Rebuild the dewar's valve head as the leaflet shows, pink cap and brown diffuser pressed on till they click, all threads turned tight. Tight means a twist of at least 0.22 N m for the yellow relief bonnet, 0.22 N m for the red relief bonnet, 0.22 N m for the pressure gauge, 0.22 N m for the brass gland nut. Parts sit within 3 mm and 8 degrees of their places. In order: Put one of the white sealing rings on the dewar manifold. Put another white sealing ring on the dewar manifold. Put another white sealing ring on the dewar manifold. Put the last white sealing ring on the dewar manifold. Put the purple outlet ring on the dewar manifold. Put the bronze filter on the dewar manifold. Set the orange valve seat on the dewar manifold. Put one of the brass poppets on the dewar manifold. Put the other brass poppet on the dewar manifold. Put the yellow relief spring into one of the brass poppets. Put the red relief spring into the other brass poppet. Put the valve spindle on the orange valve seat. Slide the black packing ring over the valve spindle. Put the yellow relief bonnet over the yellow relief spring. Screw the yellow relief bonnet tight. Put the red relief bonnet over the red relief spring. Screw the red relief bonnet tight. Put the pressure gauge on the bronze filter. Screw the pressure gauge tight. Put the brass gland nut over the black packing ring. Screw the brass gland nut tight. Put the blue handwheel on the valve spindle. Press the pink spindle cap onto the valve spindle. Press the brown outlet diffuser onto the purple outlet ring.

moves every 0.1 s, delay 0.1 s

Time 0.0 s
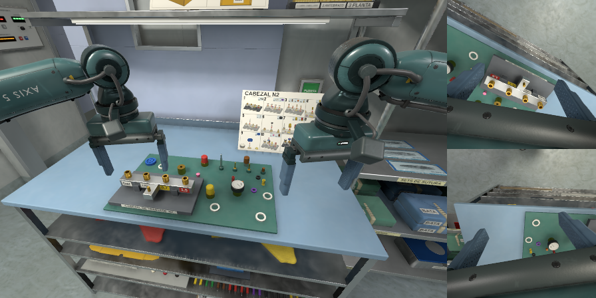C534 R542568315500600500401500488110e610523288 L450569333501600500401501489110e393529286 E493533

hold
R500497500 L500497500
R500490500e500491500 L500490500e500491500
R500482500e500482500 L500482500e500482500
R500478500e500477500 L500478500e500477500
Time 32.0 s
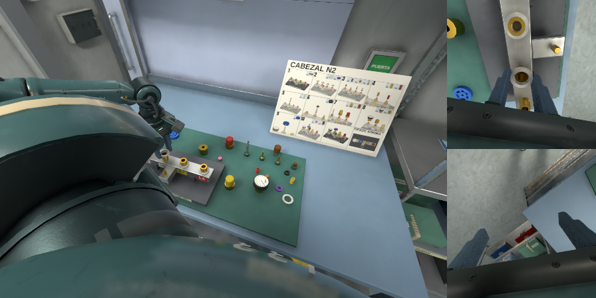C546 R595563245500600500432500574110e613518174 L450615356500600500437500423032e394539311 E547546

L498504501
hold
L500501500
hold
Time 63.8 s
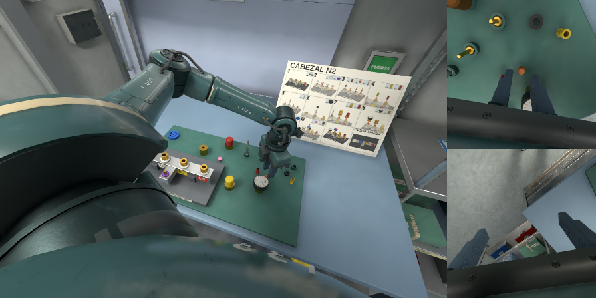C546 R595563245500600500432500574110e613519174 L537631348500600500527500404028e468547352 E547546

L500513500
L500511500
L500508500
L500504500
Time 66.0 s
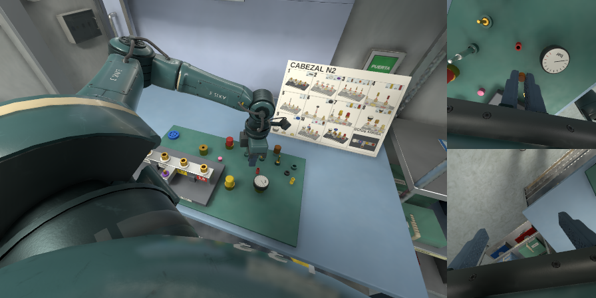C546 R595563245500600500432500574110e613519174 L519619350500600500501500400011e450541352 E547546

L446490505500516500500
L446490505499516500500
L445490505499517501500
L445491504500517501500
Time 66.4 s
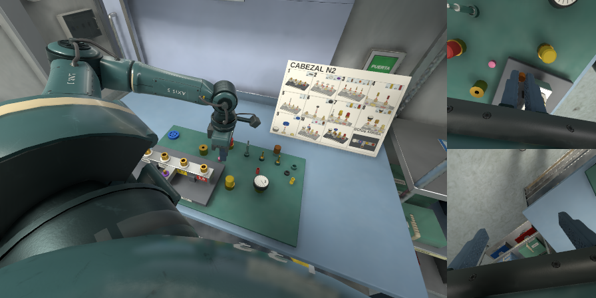C546 R595563245500600500432500574110e613519174 L496615352501600500477500403011e427540344 E547546

L446491504500516501500
L446492505500516501500
L445494505499517501500
L445495505499517500500e466505457
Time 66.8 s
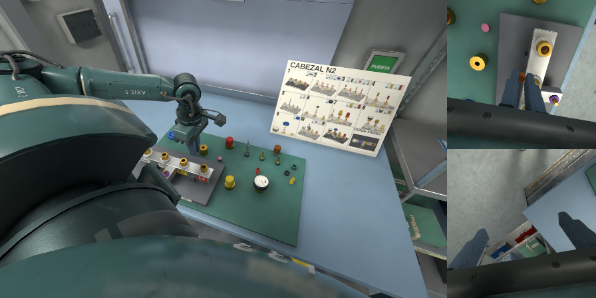C546 R595563245500600500432500574110e613519174 L473611354500600500454500411011e407541329 E547546

L449497504500515500500e473507460
L456498504500512500500
L468502503500507501500
L481507502500503501500
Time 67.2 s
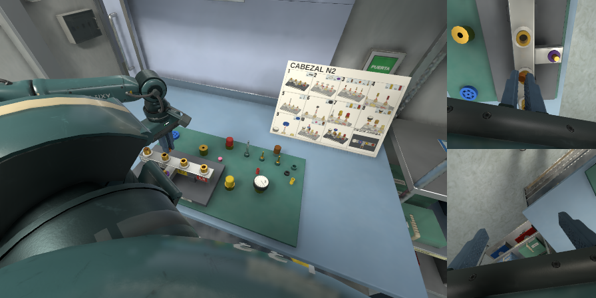C546 R595563245500600500432500574110e613519174 L453610356501600500438500422011e395543312 E547546

L492508501
L497504500
hold
hold
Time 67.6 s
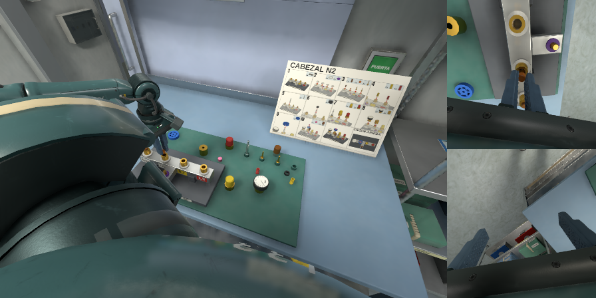C546 R595563245500600500432500574110e613519174 L450613356500600500437500422011e393543309 E547546

hold
L500504500
L500508500
L500509500
L500508501
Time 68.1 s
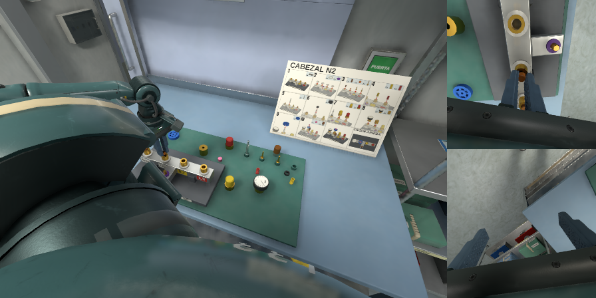C546 R595563245500600500432500574110e613519174 L450615356500600500437500422011e393543310 E547546

hold
hold
hold
L500500500500500500510
hold
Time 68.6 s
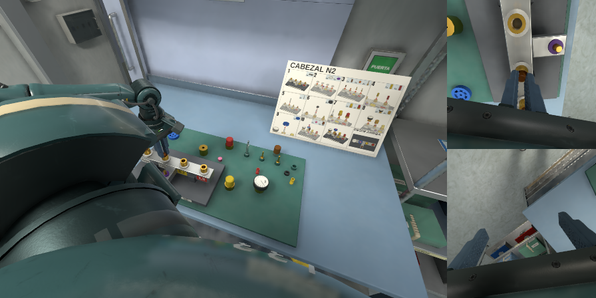C546 R595563245500600500432500574110e613519174 L450616356500600500437500422011e394542310 E547546

hold
hold
L502496500
L505490500
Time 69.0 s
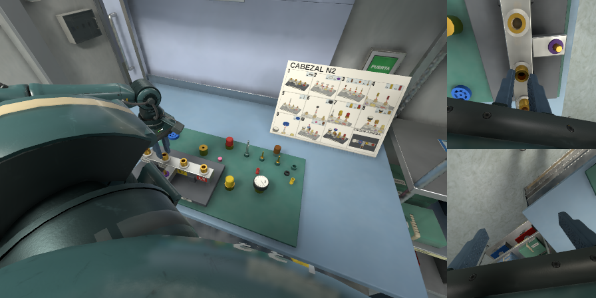C546 R595563245500600500432500574110e613519174 L450616356500600500437500422021e394542310 E547546

L515488502
L530492505e513502523
L544497508e522501536
L551500509
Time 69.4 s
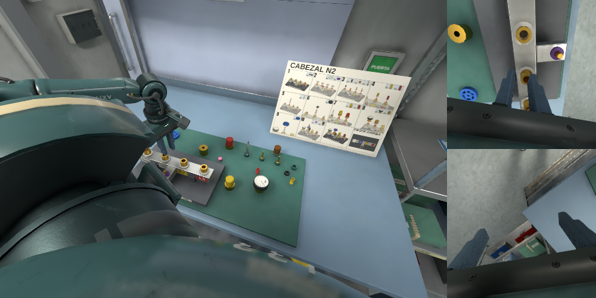C546 R595563245500600500432500574110e613519174 L456612357500600500437500422021e396543315 E547546

L553502509
L554502508
L554502509
L555502509
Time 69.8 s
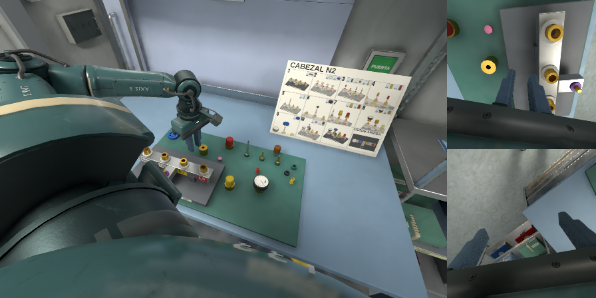C546 R595563245500600500432500574110e613519174 L478612361499600500437499422021e411541333 E547546

L554502509
L554502508e549495526
L554502509e550495523
L553503509e550497518
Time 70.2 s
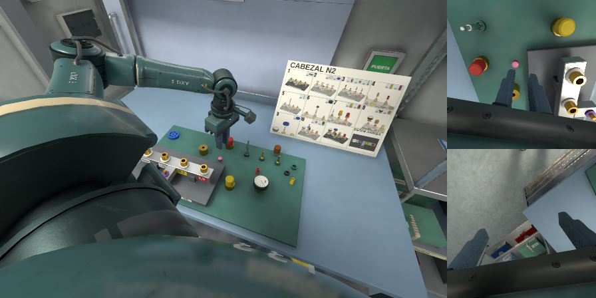C546 R595563245500600500432501574110e613519174 L501614364499600499437499422021e431540346 E547546

L553505509e550501514
L553508508e552502510
L547513507
L539517506
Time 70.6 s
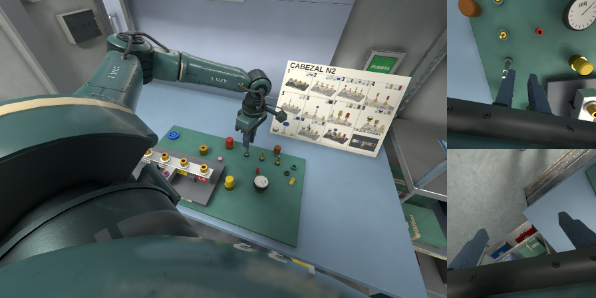C546 R595563245500600499432500574110e613519174 L523615368499600499437499422021e453539352 E547546

L527517505501501499500
L515515503
L506510501
hold
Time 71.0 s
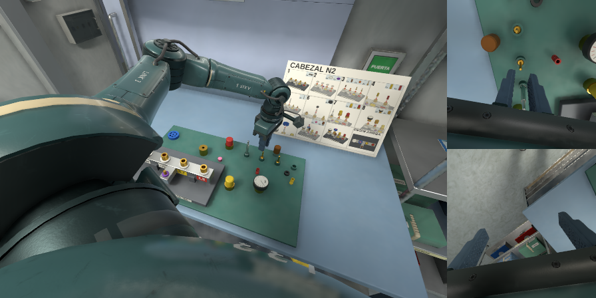C546 R595563245500600500432500574110e613519174 L535622369500600500436499423021e467543352 E547546

L500501500
hold
hold
L499506500
L499512500
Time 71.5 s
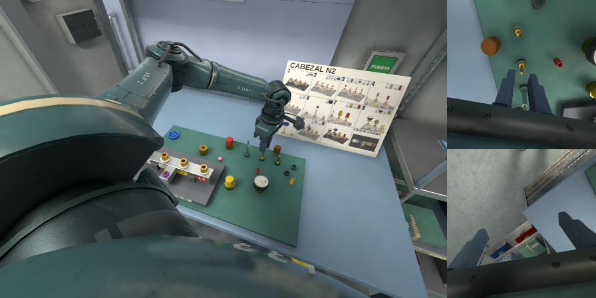C546 R595563245500600500432500574110e613519174 L536623369500600500436500423021e467544352 E547546

L500517500
L501517500
L500514500
L500509500
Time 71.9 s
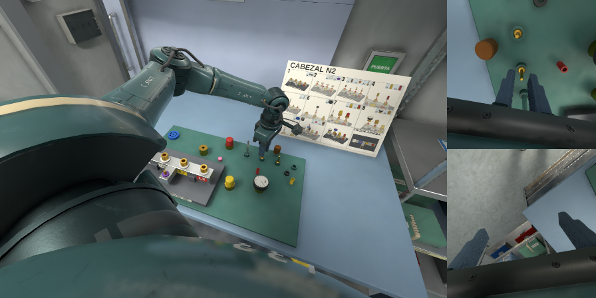C546 R595563245500600500432500574110e613519174 L536629370500600500437500423021e469546352 E547546

L500504500
hold
hold
L500500500500500500479
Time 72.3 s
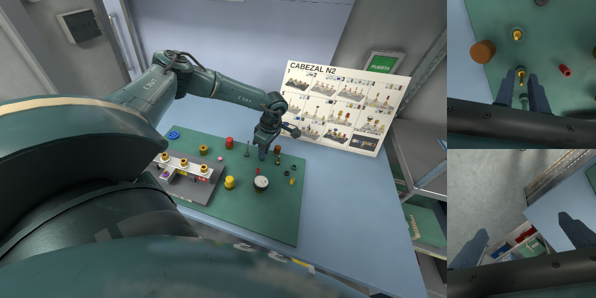C546 R595563245500600500432500574110e613519174 L536632369500600500436500423021e469548352 E547546

hold
hold
hold
hold
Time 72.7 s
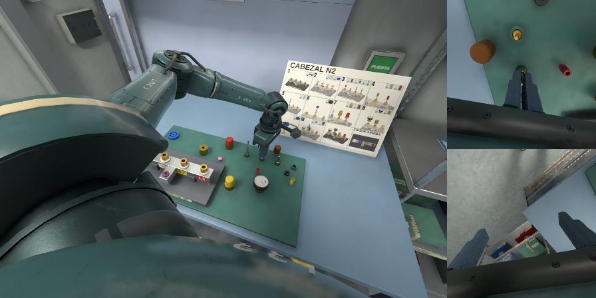C546 R595563245500600500432500574110e613519174 L536632370500600500436500423004e469548352 E547546

hold
L500499500
L500492500
L497485499
L486479496
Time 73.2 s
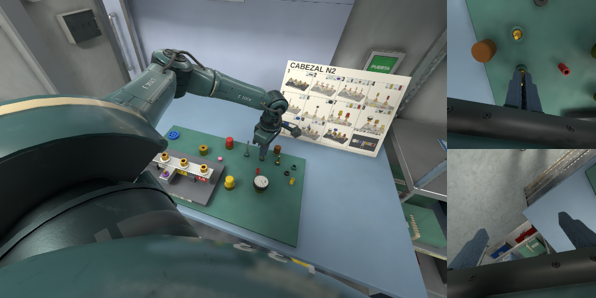C546 R595563245500600500432500574110e613519174 L536630369500600500436500423004e469547352 E547546

L472478492
L459480489
L453483486
L450484485
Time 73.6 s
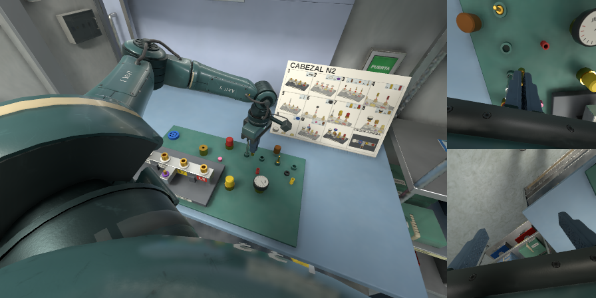C546 R595563245500600500432500574110e613519174 L523621366500600501436501423004e456542352 E547546

L450485485
L449485485
L449485485
L449485486499499501500
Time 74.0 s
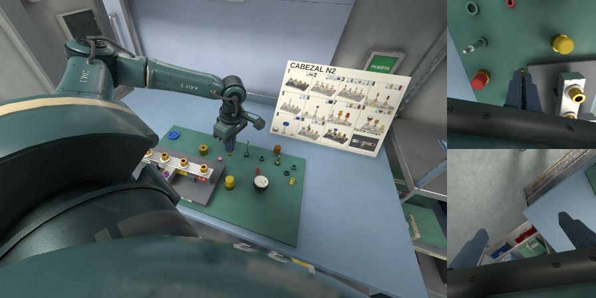C546 R595563245500600500432500574110e613519174 L502615360500600501436501423004e433540347 E547546

L449485486
L450486485
L451486485e455506459
L456488487e463509461
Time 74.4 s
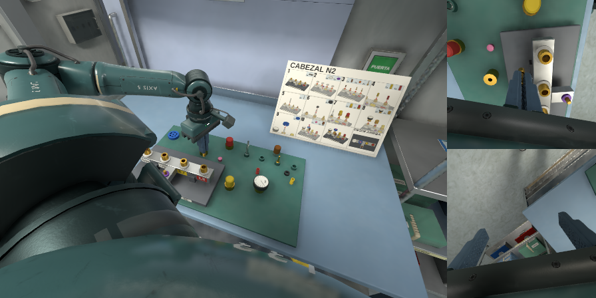C546 R595563245500600500432500574110e613519174 L480609353500600500437500422004e412541334 E547546

L464492489
L476499493
L487505496
L495505499
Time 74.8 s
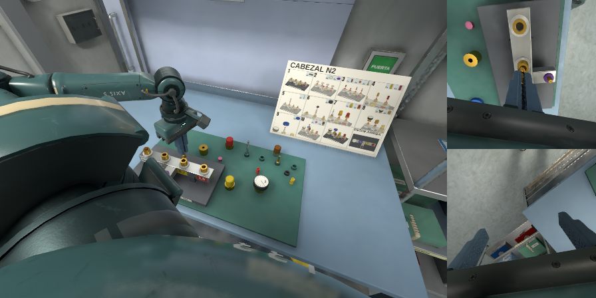C546 R595563245500600500432500574110e613519174 L467607350500600500437500422004e400543320 E547546

L499503500
hold
hold
L500503500
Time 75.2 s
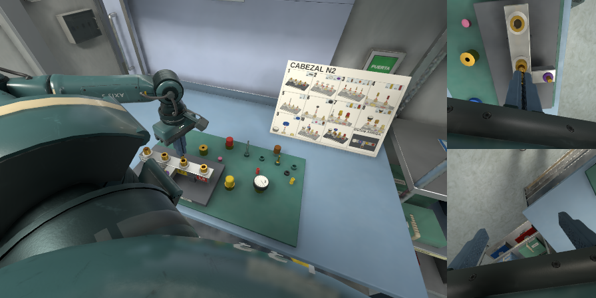C546 R595563245500600500432500574110e613519174 L467608349500600500437500422004e399543319 E547546

L500507500
L500510500
L500511501
L500512501
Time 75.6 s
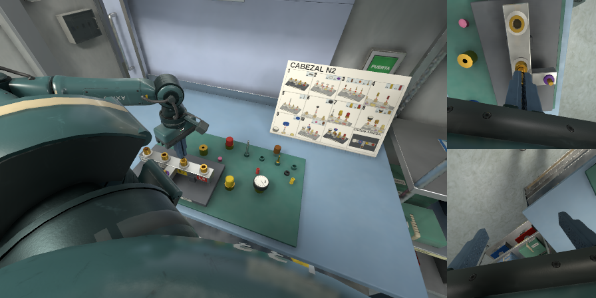C546 R595563245500600500432500574110e613519174 L467611349500600500437500422004e399543320 E547546

L499512500
L500510500
L500506500
L500503500
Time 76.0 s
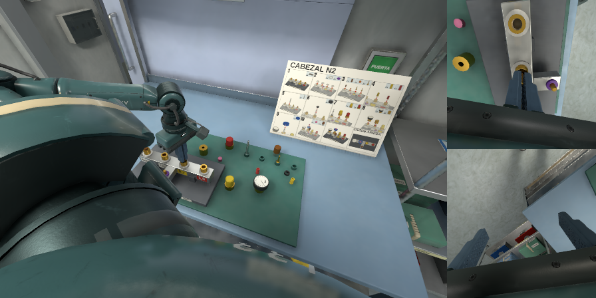C546 R595563245500600500432500574110e613519174 L467615350500600500437500422004e400542321 E547546

hold
hold
L500500500500500500511
hold
hold
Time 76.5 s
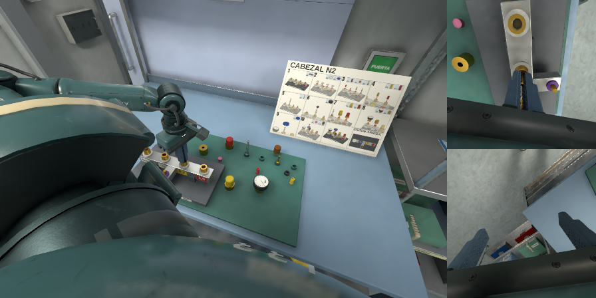C546 R595563245500600500432500574110e613519174 L467616350500600500437500422010e400542321 E547546

hold
L500499500
L500492500
L501483500500500500506
L508479501
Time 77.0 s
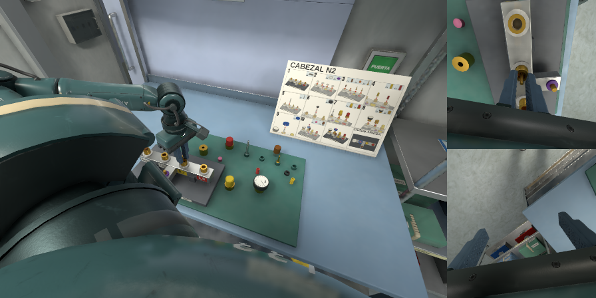C546 R595563245500600500432500574110e613519174 L467614350500600500437500422015e400542320 E547546

L518481503
L533490507
L546501509
L553508510
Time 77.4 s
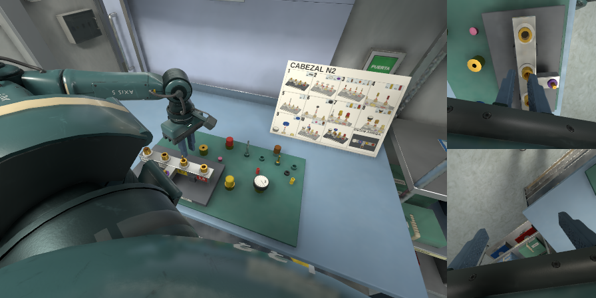C546 R595563245500600500432500574110e613519174 L474607351500600500437500422021e404542326 E547546

L556510509
L556510510e552494536
Re500499500 L556511510e554493530
L556511510e555496525
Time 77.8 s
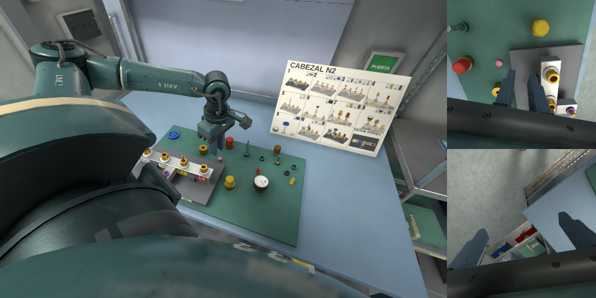C546 R595563245500600500432501574110e613519174 L496611355499600500437499422021e425540343 E547546

L555510510e555499519
L555510510501501499500e555501514
L555510510e556503510
L555510510e555505506
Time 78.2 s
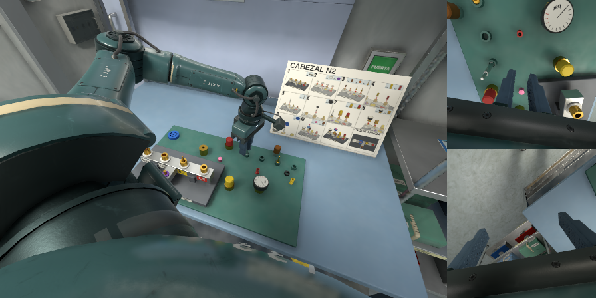C546 R595563245500600500432500574110e613519174 L520615359499600500437499422021e449539351 E547546

L555510510
L548510508
L539509507
L525510505
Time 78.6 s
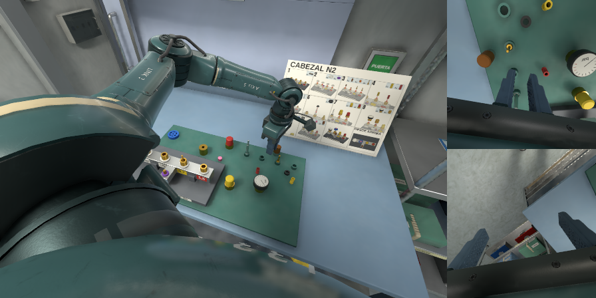C546 R595563245500600500432500574110e613519174 L542619363499600500437500423021e472541352 E547546

L514510503
L505507501
hold
hold
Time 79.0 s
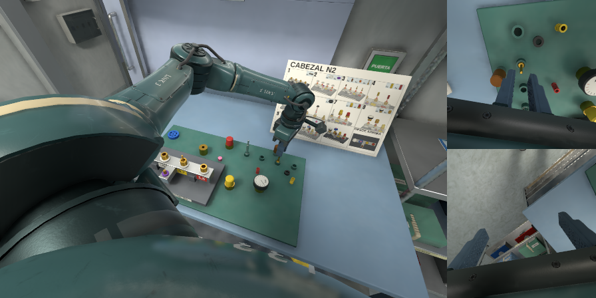C546 R595563245500600500432500574110e613519174 L550623364500600500437500423021e480544351 E547546

L499506500
L499512501
L500517500
L500517500
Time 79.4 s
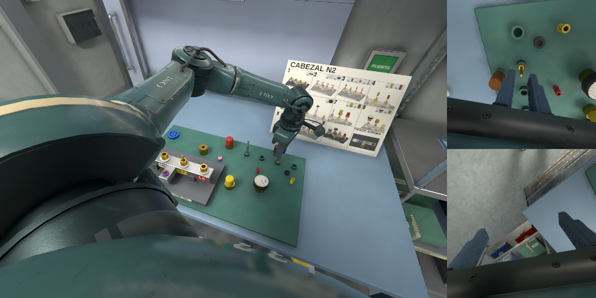C546 R595563245500600500432500574110e613519174 L550626364500600500437500423021e480545350 E547546

L500514500
L499510500
L500505500
hold
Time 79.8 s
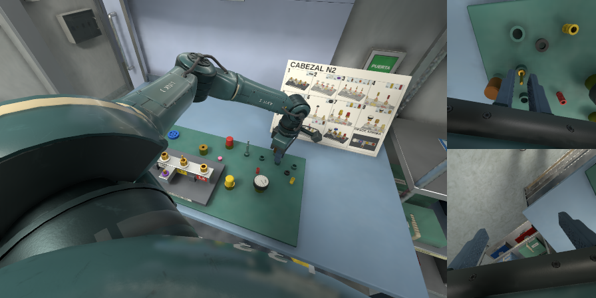C546 R595563245500600500432500574110e613519174 L549631364500600500437500423021e482548350 E547546

hold
L500500500500500500479
hold
hold
hold
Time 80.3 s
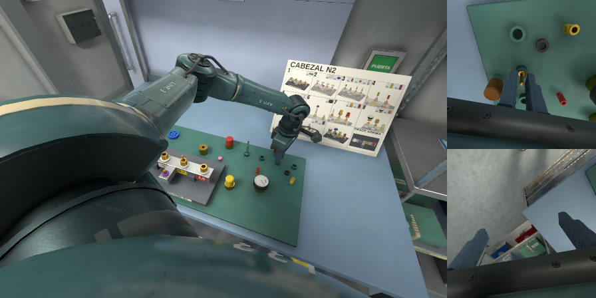C546 R595563245500600500432500574110e613519174 L550631364500600500437500423009e482548350 E547546

hold
hold
L500498500
L500492500
L498485499
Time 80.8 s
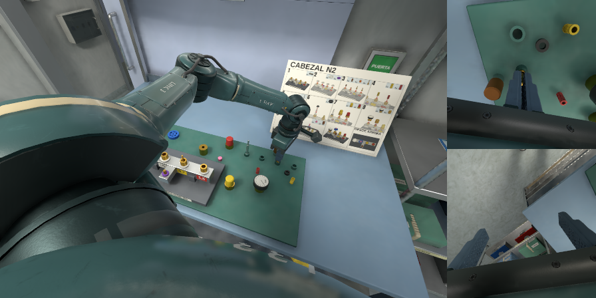C546 R595563245500600500432500574110e613519174 L550631364500600500437500423004e482548350 E547546

L487479496
L474477492
L461480488
L454484485
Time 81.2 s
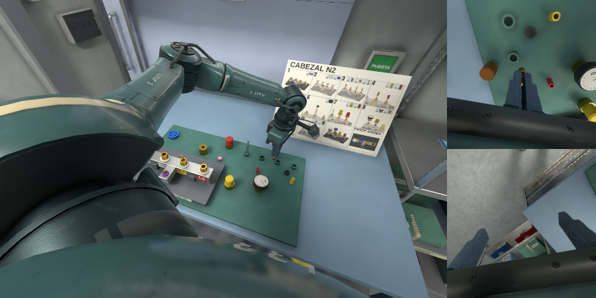C546 R595563245500600500432500574110e613519174 L542622362500600501437501423004e474544352 E547546

L451485484e450487501
L452484485
L451485484
L450485484
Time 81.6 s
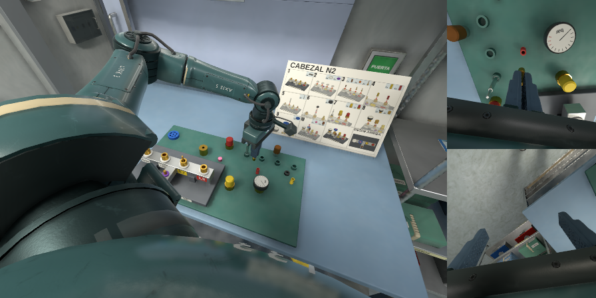C546 R595563245500600500432500574110e613519174 L522616355500600501437501423004e454539352 E547546

L451485484
L451485485
L452485485499500500500
L453485485
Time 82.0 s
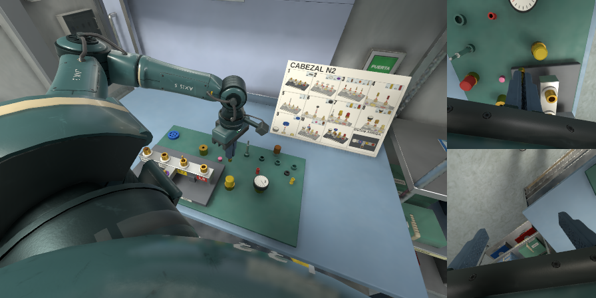C546 R595563245500600500432500574110e613519174 L501610349501600501437501423004e431538346 E547546

L458488486
L465492489
L477499493
L488505496
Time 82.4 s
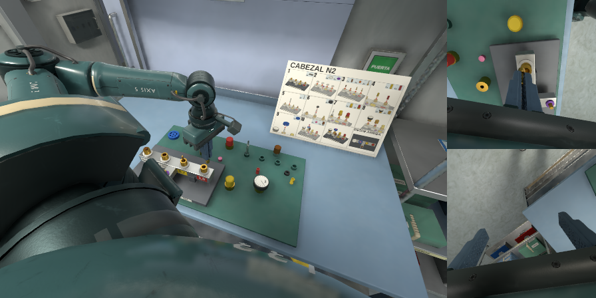C546 R595563245500600500432500574110e613519174 L485606344501600500437501423004e412541334 E547546

L496506499
L499503500
hold
hold
L500503500
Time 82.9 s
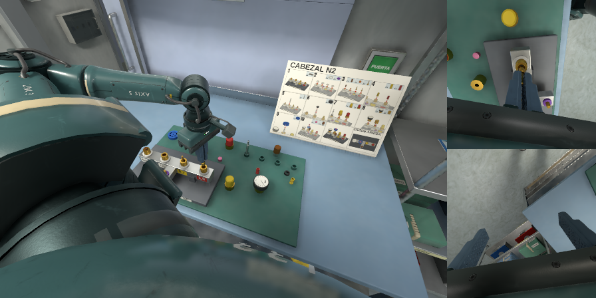C546 R595563245500600500432500574110e613519174 L483608343500600500436500423004e410541332 E547546

L500507501
L500510501
L500512500
L500512500
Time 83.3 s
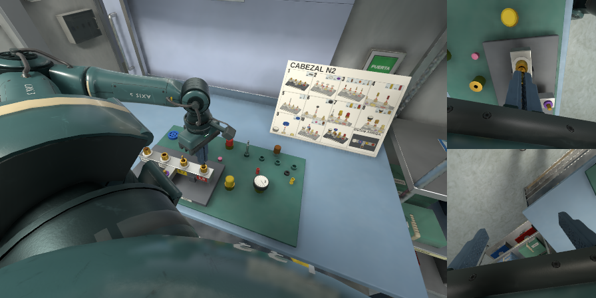C546 R595563245500600500432500574110e613519174 L483610343500600500437500423004e410541332 E547546

L500512500
L500509500
L500507500
hold
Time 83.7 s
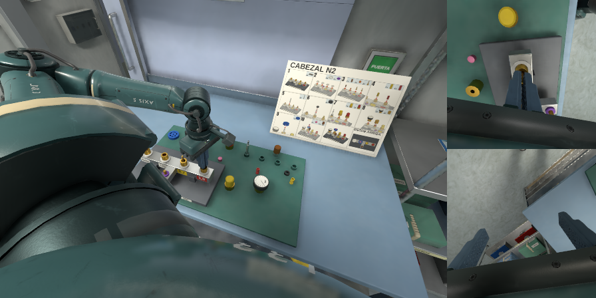C546 R595563245500600500432500574110e613519174 L483615343500600500436500423004e411541333 E547546

hold
hold
L499500500500500501511
hold
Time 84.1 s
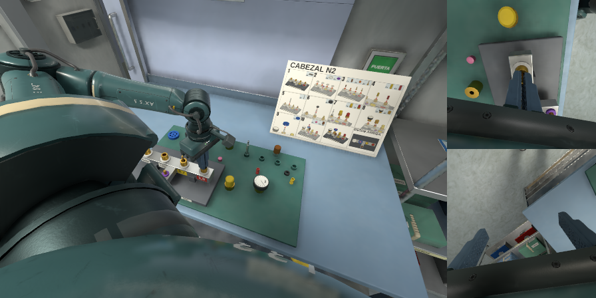C546 R595563245500600500432500574110e613519174 L483616343500600500437500423004e411541333 E547546

L500500500500500500500
hold
L500496500
L500489500
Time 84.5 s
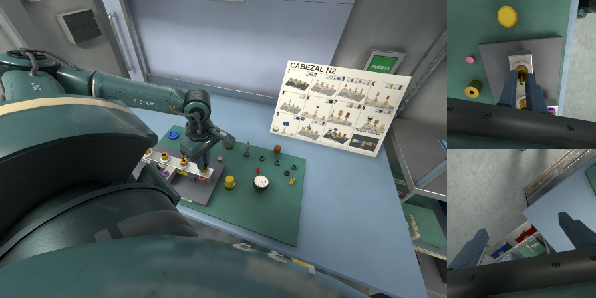C546 R595563245500600500432500574110e613519174 L483616343500600500437500423015e411541333 E547546

L504482500
L509478500
L520483500500500500512
L534495500
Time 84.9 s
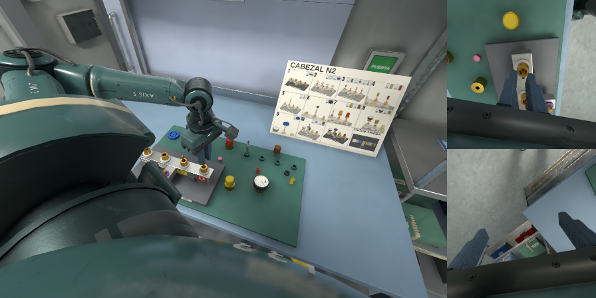C546 R595563245500600500432500574110e613519174 L485608343500600500437500423015e412541333 E547546

Re500500501 L545506500e546492531
L550512500
L551513501
L551515499
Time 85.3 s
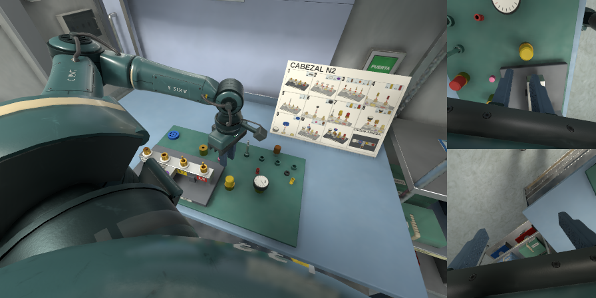C546 R595563245500600499432501574110e613519174 L504611343499600500437500423027e429538345 E547546

L552515499
L551515500
L551515500
L551514500
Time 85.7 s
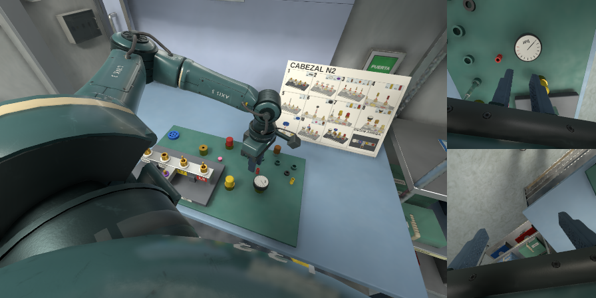C546 R595563245500600500432501574110e613519174 L525617343499600500437499423027e452539352 E547546

L550514499e551506499
L549514500e551507495
L545514500e544507493
L539513500e539511491
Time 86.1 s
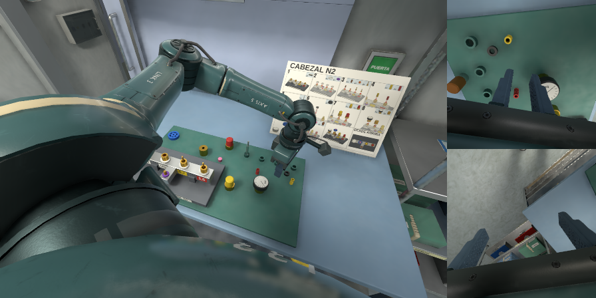C546 R595564245500600500432500574110e613519174 L546624342499600499437499423027e475543352 E547546

L528512500e528511492
L516510500
L506510500
hold
